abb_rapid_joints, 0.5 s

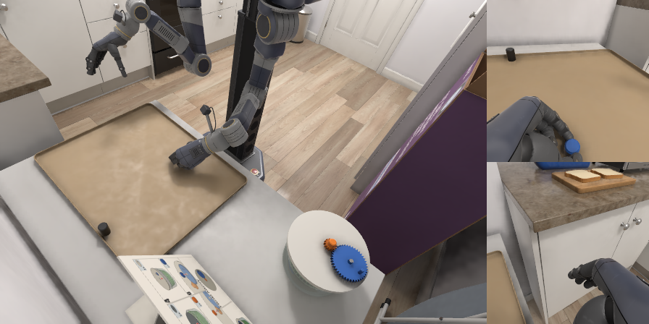R joints -65 18 70 129 -17 -90 41, 448 -199 159, 33 39 -86, 67 -74 -7, 96, tips 15 -12 123, 21 106 124, 4 106 125, -13 107 122, -28 104 102. L joints 77 -8 -51 102 43 -77 -16, 430 155 17, 1 -65 -76, -100 -1 0, 7, tips 16 -31 124, 16 -63 125, 7 -44 70, -10 -40 62, -21 -40 56. Torso joints 508. Base. Camera 786 674 726, -55 -37 -75, -68 72 14
T_ROB_R: MoveAbsJ [-64.8,17.7,69.6,128.8,-17.0,-89.8,41.2], vmax, fine, tool0;
T_ROB_R: g_MoveTo 96.0;
T_ROB_R: Set_thumb [15.0,-12.0,123.1];
T_ROB_R: Set_index [21.1,105.7,124.2];
T_ROB_R: Set_middle [4.0,106.3,125.3];
T_ROB_R: Set_ring [-12.5,106.7,121.6];
T_ROB_R: Set_little [-28.1,104.4,102.2];
T_ROB_L: MoveAbsJ [77.3,-8.3,-50.5,101.7,42.6,-76.6,-16.1], vmax, fine, tool0;
T_ROB_L: g_MoveTo 7.2;
T_ROB_L: Set_thumb [16.3,-31.1,124.1];
T_ROB_L: Set_index [15.7,-62.7,125.1];
T_ROB_L: Set_middle [6.6,-44.0,70.4];
T_ROB_L: Set_ring [-9.9,-40.0,62.1];
T_ROB_L: Set_little [-21.0,-40.0,55.7];
Set_torso [507.8];
Set_base [0.0,0.0,0.0];

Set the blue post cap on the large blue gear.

T_ROB_L: MoveAbsJ [76.9,-7.5,-50.8,103.7,42.6,-77.9,-13.9], vmax, fine, tool0;
T_ROB_L: g_MoveTo 0.0;
T_ROB_L: Set_thumb [15.8,-37.5,122.7];
T_ROB_L: Set_index [15.7,-56.4,123.9];
T_ROB_L: Set_middle [6.8,-44.1,64.6];
T_ROB_L: Set_ring [-9.9,-41.0,58.7];
T_ROB_L: Set_little [-21.3,-41.2,52.8];
